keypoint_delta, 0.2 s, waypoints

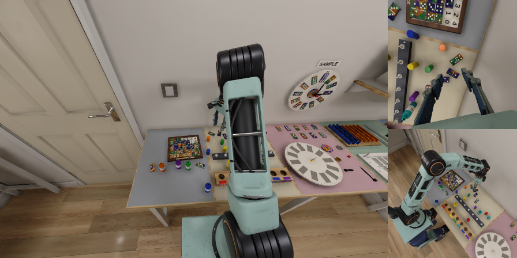R 158 563 596, -2 100 1, -54 -3 84, 55. Base. Head -3 45. Camera 1500, 0 71 71, 100 0 0

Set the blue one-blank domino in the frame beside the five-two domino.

R510506505473499487527501509
